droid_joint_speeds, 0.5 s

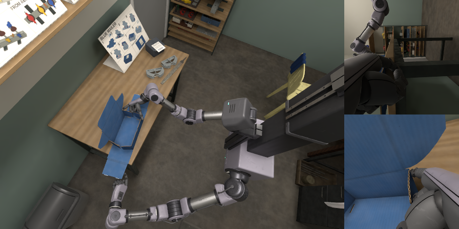R joints 55 -8 75 30 -90 44, 701 -49 883, -12 80 -59, 97 -5 -25, 96, tips 22 -29 116, 30 137 104, 5 41 66, -11 38 58, -27 36 54. L joints 50 31 53 92 -96 -131, 663 346 780, 68 -46 -57, 42 88 -21, 0, tips 33 -78 94, 26 -110 121, 5 -40 64, -11 -38 58, -27 -36 55. Torso joints 218. Base. Camera 429 355 1940, 3 -43 -90, -96 -27 10

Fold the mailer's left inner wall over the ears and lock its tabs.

[0.00, 0.00, 0.01, 0.00, 0.00, 0.00, 0.00, 0.000, 0.000, 0.000, 0.000, 0.000, 0.000, 0.000, 0.000, 0.000, 0.000, 0.000, 0.000, 0.000, 0.000, 0.000, 0.38, -0.11, -0.64, -0.24, -0.04, -0.31, 1.00, 0.000, 0.000, 0.000, 0.000, 0.000, 0.000, 0.000, 0.000, 0.000, 0.000, 0.000, 0.000, 0.000, 0.000, 0.000, 0.000, 0.000, 0.000, 0.000]
